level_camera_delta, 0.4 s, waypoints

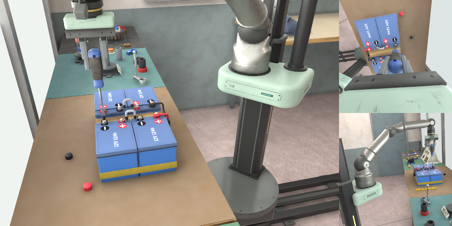R -186 262 705, 0 100 0, -99 0 -17, 31. Camera 1312, 0 50 87, 100 1 0

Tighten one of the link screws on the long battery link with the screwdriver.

R502500502500394500470
